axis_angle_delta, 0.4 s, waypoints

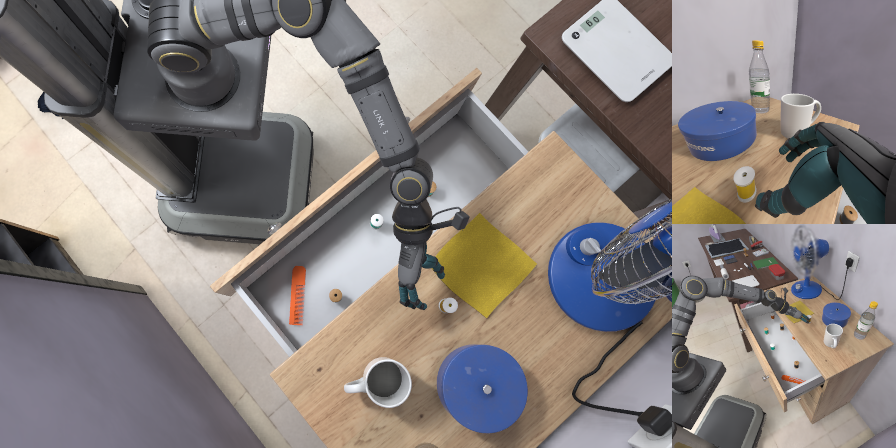R 530 -386 233, 57 -33 -75, -50 -86 0, 52, tips 13 9 105, 18 73 105, 3 73 105. Camera 359 -459 1201, -1 18 -98, 100 8 1

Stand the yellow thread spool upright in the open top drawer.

position: 1.4 -0.9 -2.2; rotation: 0.06 -0.67 0.74 0.7; gripper: 4.4; thumb: 0.0 0.6 0.0; index: 0.0 -0.6 0.0; middle: 0.0 -0.3 0.0
